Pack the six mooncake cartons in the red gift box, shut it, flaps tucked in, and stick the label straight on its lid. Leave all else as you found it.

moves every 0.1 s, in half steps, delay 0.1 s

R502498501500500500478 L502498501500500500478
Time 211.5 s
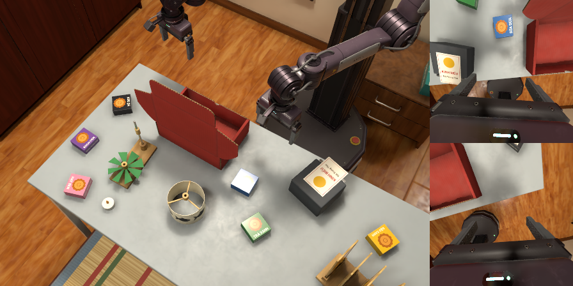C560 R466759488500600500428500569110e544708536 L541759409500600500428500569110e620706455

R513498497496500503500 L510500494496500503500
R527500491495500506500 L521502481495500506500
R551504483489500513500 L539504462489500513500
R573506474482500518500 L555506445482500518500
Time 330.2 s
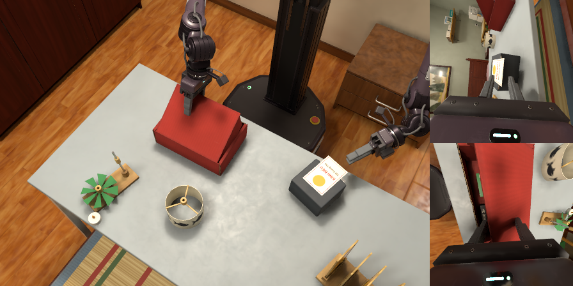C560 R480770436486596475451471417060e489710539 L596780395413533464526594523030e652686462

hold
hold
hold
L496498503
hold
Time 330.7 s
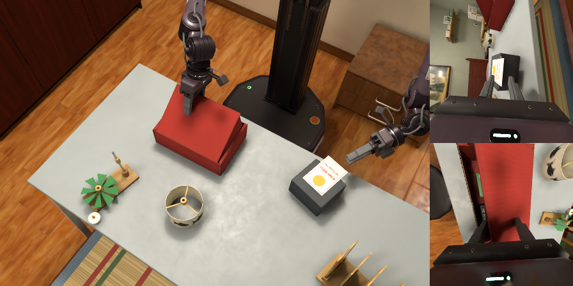C560 R480770436486596475451471417060e489710539 L596779395413533463526594523030e653686462

hold
hold
R501504503497500501500
R502508505496500503500
R502512505494500504500 L498498504
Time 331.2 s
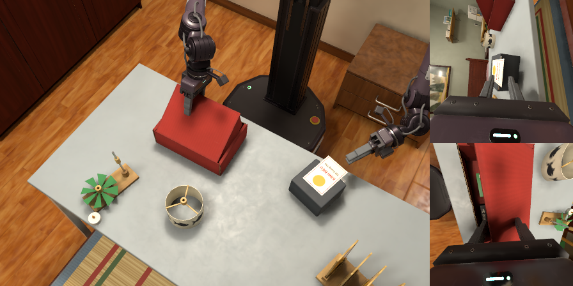C560 R480771437485596474451470418060e488710540 L596779395413533463526594523030e653686462

R503516508491498504500
R503518508492498503500
R504520509497500501500
R504518509
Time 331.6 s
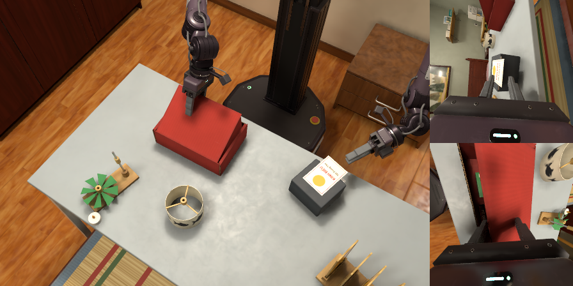C560 R481773437482593469453464419061e484710544 L596779395413533463526594523030e653686462

R503516508504500497500
R502514505
R502512505504500497500
R501506503505500498500
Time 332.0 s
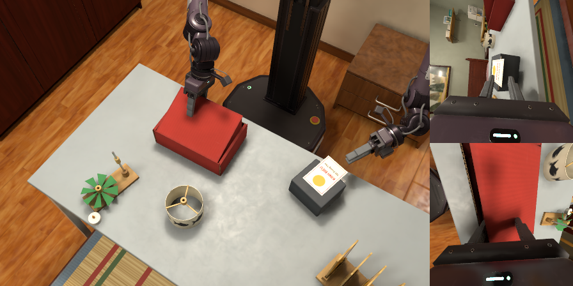C560 R482777439483594469452465419061e484710544 L596779395413533463526594523030e653686462

R501502503506500496531
R501502507510500494500
R505502512515500492500
R509502518519500489500
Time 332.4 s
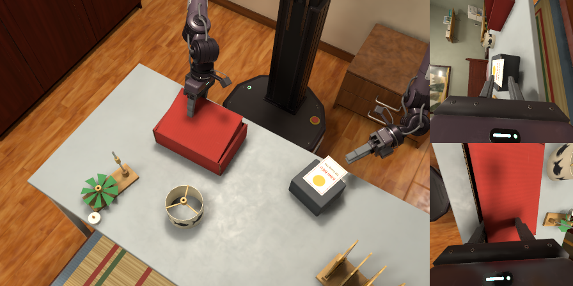C560 R482777439484595473452469418061e486710543 L596780395413533463526594523030e653686462

R510500521520500488500
R506498514517500488500
R504496509513500491500
R503498508509498496500
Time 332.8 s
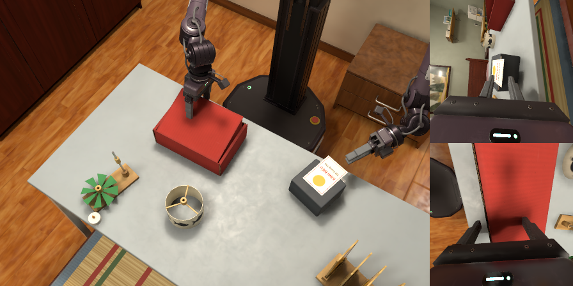C560 R483777442492599486450484415092e493711538 L596780395413533463526594523030e653686462

R503498508506498496500
hold
hold
hold
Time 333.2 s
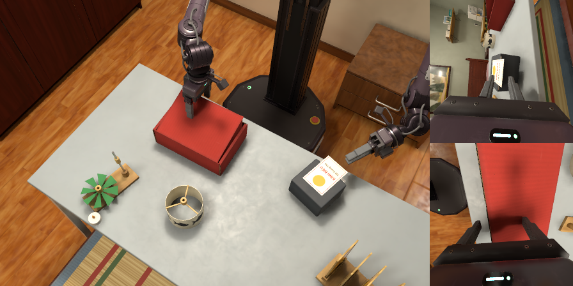C560 R484776443495599490450489414092e495711536 L596780395413533463526594523030e653686462

R501504503
R500508504503502499500
R500512504504500497500
R500514504504500497500
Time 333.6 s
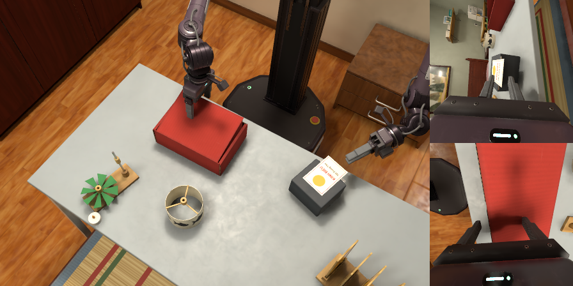C560 R484778443495600491450490414092e495711535 L596779395413533463526594523030e653686462

R500516504504500497500
R500516504
R501514503
R499512502
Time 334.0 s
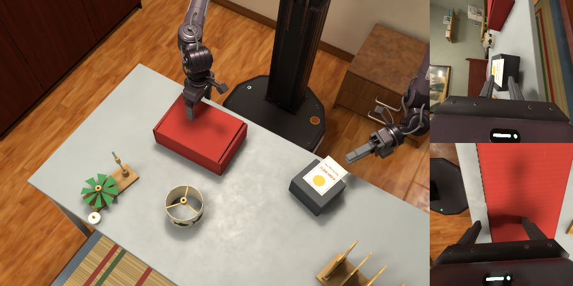C560 R484781443497600493450492414092e495710534 L596780395413533463526594523030e653686462

R499510502
R499508502
hold
hold
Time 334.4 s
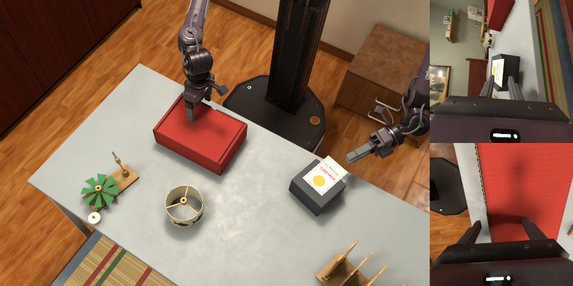C560 R484783443496600493450492414092e494710534 L596779395413533463526594523030e653686462

R499498502 L492500498
R499492502 L484504496
R499482502 L475506492
R501474503 L469508491
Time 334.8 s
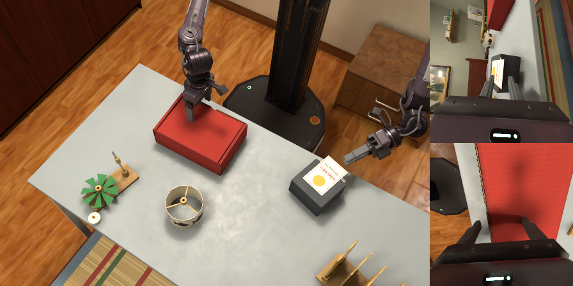C560 R484782443497600493450493414092e494710534 L593781394413533463526594523030e652687462

R501472503 L470508492
R499472502 L476508495
R501474503 L482502495
R498474504 L490500497500500500470
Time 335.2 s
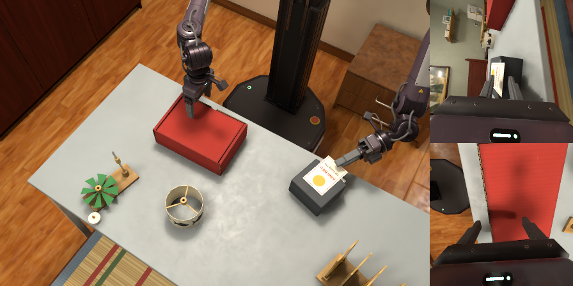C560 R484776443497600493450493414092e496711534 L587783392413533463526594523030e648690460

R498472504
R501474503
R501480503 L500490504
R498488504 L500482504
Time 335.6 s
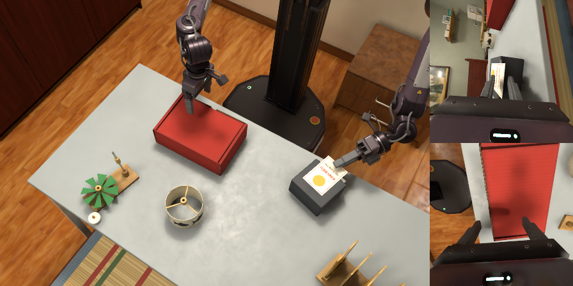C560 R484770443497600493450493414092e498711534 L587783391413533463526594523021e647690460

R498492504 L501468503
L501454503
L501442503
L501438503
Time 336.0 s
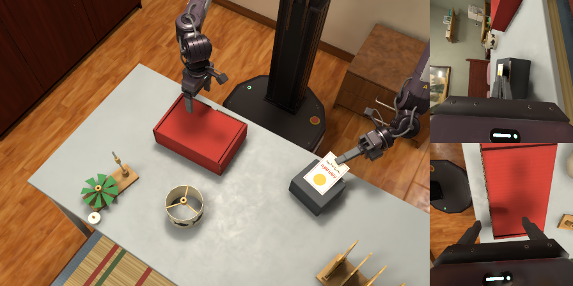C560 R484769443497600493450493414092e499711534 L587775391413533463526594523000e652684459

L498450504
L499466502
L499480502
hold
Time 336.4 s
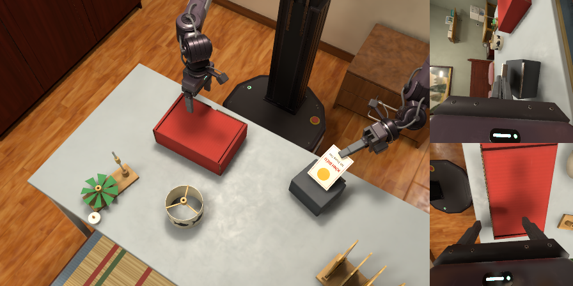C560 R484769443497600493450493414092e499711534 L587766391413533463526594523000e659675458

hold
hold
hold
hold
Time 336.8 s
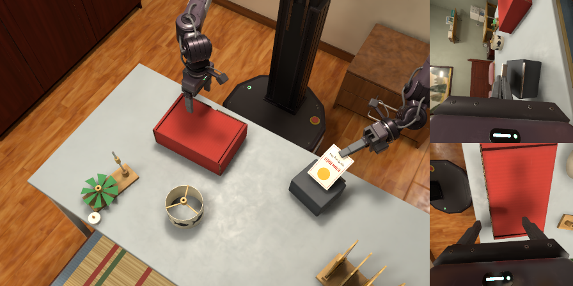C560 R484769443497600493450493414092e499711534 L587765391413533463526594523000e659675458

R498500504
hold
R498498504
R498498504
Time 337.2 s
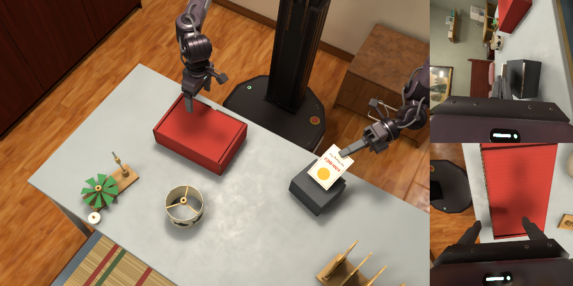C560 R484769443497600493450493414092e499711534 L587765391413533463526594523000e659675458

hold
R499498502500500500460 L496498503
R493498496500500500460 L483492503
R486494488497500501460 L462486504500498500500
R473490478494500499460 L437482509500494500500
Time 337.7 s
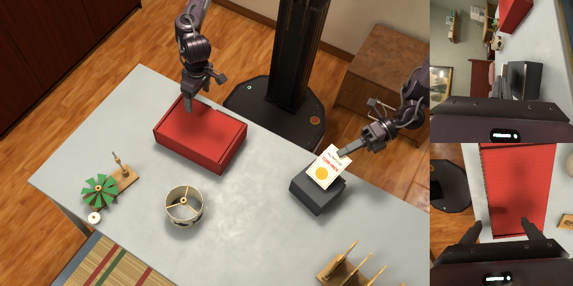C560 R483769442497600493450493414081e499711533 L584764391413533463526594523000e659675458

R466490470492500498460 L419480520500492500500
R463488466491500500460 L409480530498492499500
R462488465490500502460 L408482536498492499500
R462488465491500500460 L409482539500492500500e484522496
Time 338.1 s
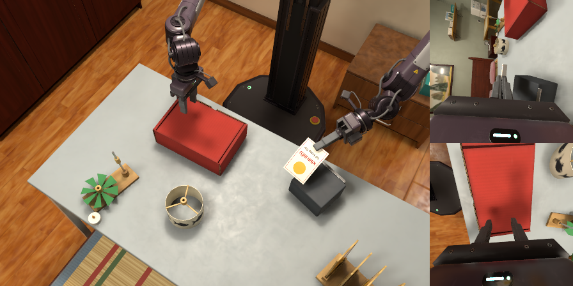C560 R476767435497599488450488414035e495709529 L566761396415533458524594524000e658675457

R462488465491500500472 L409482539500490500500
R463486463491498500500 L409484539500490500500
R463486466491500500500 L410484540500492500500
R472490475491500500500 L409484539500492500500
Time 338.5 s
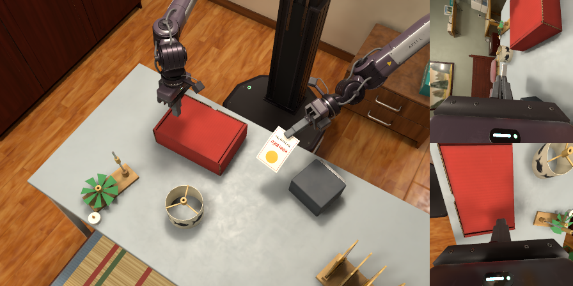C560 R467765426497598481450482415000e490705523 L545758404419533452523594526000e654682458

R482494487 L408484541500492500500
R491496496497500501500 L411492543500492500500
L410500545500492500500
L414508546500492500500
